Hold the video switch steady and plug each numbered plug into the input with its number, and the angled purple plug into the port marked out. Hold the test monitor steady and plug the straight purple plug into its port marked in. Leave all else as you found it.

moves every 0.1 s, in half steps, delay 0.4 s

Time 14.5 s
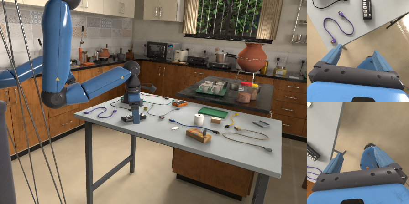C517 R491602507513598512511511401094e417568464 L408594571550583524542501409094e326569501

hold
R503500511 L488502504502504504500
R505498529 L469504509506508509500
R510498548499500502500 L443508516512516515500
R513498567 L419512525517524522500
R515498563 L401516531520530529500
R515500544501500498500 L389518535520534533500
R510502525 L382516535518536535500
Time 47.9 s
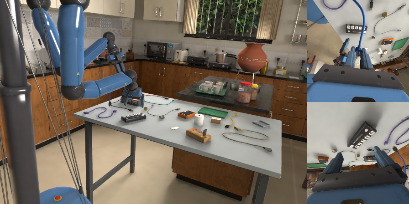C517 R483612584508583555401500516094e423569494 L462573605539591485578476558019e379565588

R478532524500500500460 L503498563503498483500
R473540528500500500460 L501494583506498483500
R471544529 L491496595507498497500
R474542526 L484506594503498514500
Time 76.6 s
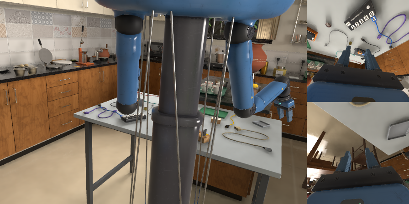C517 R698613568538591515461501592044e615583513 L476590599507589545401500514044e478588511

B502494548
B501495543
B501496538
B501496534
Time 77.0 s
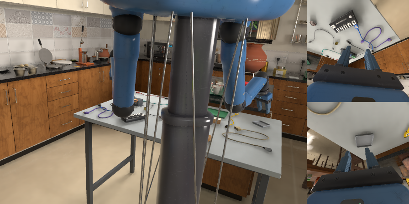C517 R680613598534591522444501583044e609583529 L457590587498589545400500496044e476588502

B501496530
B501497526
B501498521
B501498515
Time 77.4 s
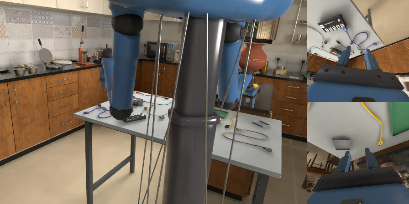C517 R665613618531591526434501575044e603583539 L445590577492589544402500482044e475588494

B500499510
B500500506
hold
hold
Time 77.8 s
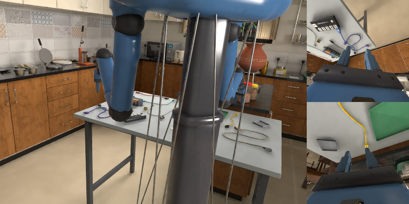C517 R654613629529591529428501569044e599583545 L438590569488589544403500474044e475588490

hold
R510504514
R522510530
R531518549
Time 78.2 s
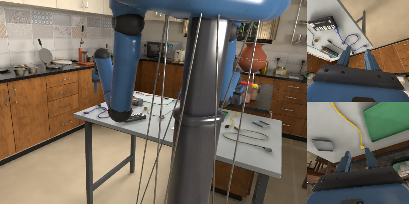C517 R651613631528591529426501567044e598583547 L437590567488589543404500472044e475588489

R538526564
R537538563
R530546554
R519540538
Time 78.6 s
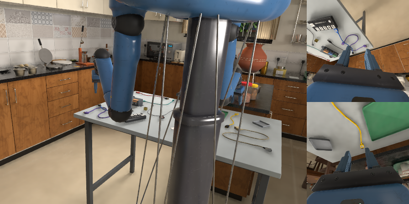C517 R653614634528591529426501567044e600581549 L437590567488589543404500472044e475588489

R511528521
R504514509
hold
R500498500
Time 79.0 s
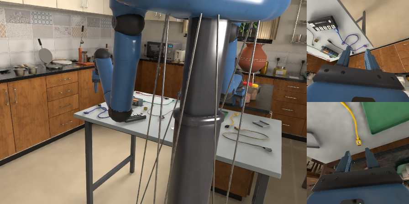C517 R661622647528592529426501568044e606574560 L437590568488589543404500472044e475588489

hold
hold
hold
hold
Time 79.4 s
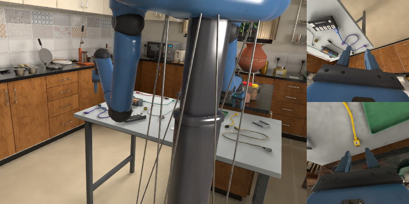C517 R662626650528591529426501568044e607572563 L437590567488589543404500472044e475588489

hold
R503510502502500501495
R507524507502500501490
R511532509499498502500
R511534509
R509532508502500501500
R507526507
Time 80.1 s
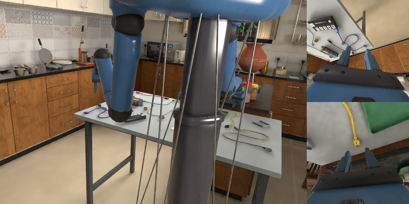C517 R663627650528591530426500567044e608572563 L437590567488589543404500472044e475588489

R506520506
R504516505
R501512503
hold
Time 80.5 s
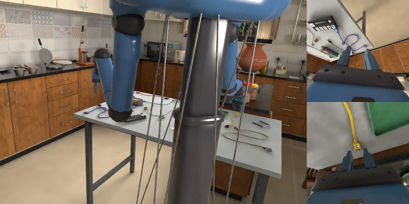C517 R665635653527592530426500567034e610569566 L437590568488589543404500472044e475588489

R500498500
R501498498500500500466
hold
hold
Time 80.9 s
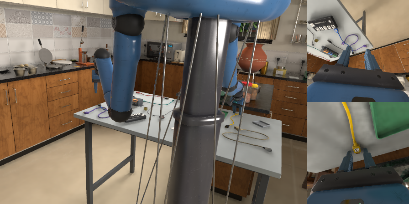C517 R666639654527591530426499567034e611567568 L437590568488589543404500472044e475588489

hold
hold
hold
hold
hold
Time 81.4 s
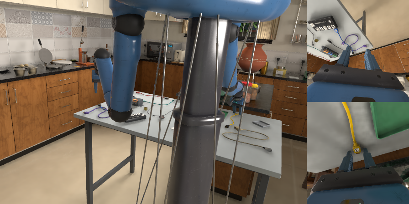C517 R666639654527591530426499567034e612567568 L437590567488589543404500472044e475588489

R500480500 L515498509501502494500
R499456502 L533498518506502487500
R498434503502498501500 L555496529509502477500
R496418502503496502500 L574490541509504470494
R496398502503494502500 L587480549509506463500
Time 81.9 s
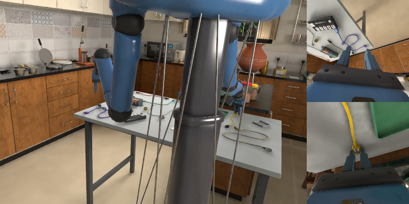C517 R666639654527591530426499567019e612567568 L437590568488589543404500472044e475588489

R494386506505494503500 L594472553507506458500
R491380506505494503500 L596460554506504457500
R490380505504494505500 L591450551504504455500
R485380505506492506500 L582446546502506454500
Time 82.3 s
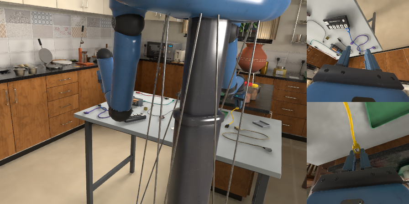C517 R666625654526591532425498566019e610569566 L448589574503588548405517475044e475588491

R481380505507492507500 L574442543501506456500
R472380504510490511500 L567440539501506456500
R461384502510488514500 L563442534501508456500
R443392500516488517500 L560444532498508457500
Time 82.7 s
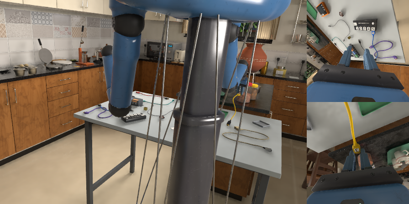C517 R664599655522590537422494562019e612568567 L469581586531580551414547479038e473586500

R424404498520486521500 L556444532497508456500
R402426491521484527500 L554446531496510457500
R385446488522484530500 L552452530494510461500
R377462486520484533500 L555472529496508469500
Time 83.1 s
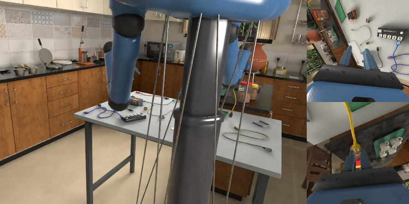C517 R657573656513588545418483555019e615563571 L484568595558565549433573483038e470583509

R373472481517484537500 L556490527496506479500
R373480478516484538500 L547502522
R374484476514486539500 L534508517
R374488472513486541500 L516508508
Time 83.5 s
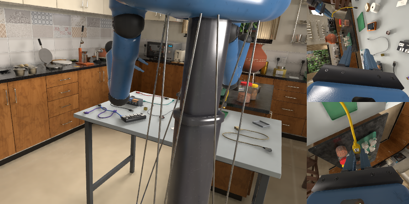C517 R637556654492580559418461542019e613565570 L497557602579545542458589483038e469579517

R372492468510486541500 L504502500
R374496465509486543500
R375498463506486544500
R378502462505486545500 L498500499
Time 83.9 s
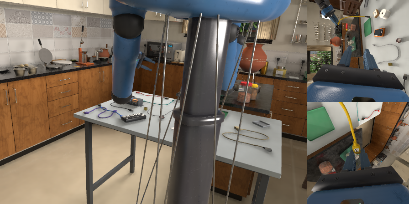C517 R609551649465567566429435528019e606572564 L507557607584538538466592482038e472578519

R380508459503488544500
R382512455502488546500
R383512454501486548500
R386516453499486547500
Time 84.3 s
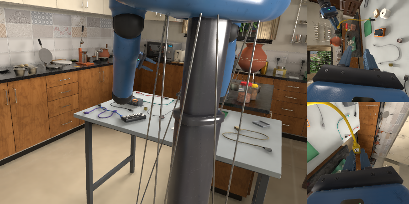C517 R581550642440548565450415517019e596580553 L508557607584538539466592482038e473578519

R388520452498486546500
R391524452497486547500
R395524454497486547500
R405524456495488542500
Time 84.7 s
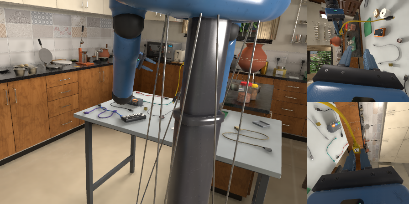C517 R555552632422523559480403511019e586587536 L508557607584538539466592482038e473578519

R418522461495490535500
R438518471497492528500
R460514480497494520500
R482508491
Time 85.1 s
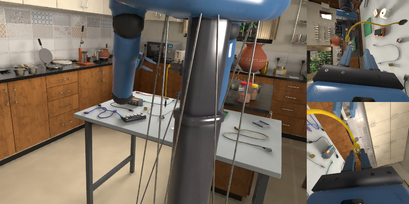C517 R530557622413494550514402513019e582589518 L508557607584538539466592482038e473578519

hold
hold
R500500500
hold
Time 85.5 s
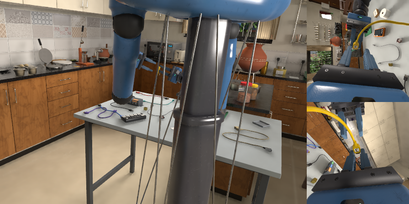C517 R516560615414477545533407517019e583589512 L508557607584538539466592482038e473578519

hold
hold
hold
hold
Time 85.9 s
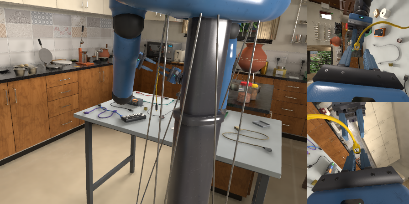C517 R516561615414477544534407517019e583589512 L508557607584538539466592482038e473578519

hold
hold
L502500501
L510502504501500498500
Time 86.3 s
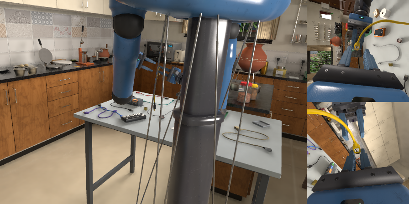C517 R516561615414477544534407517019e583589512 L508557607584538539466592482038e473578519

L517504506501502498496
L524506507
L524506507500502500494
L521506508
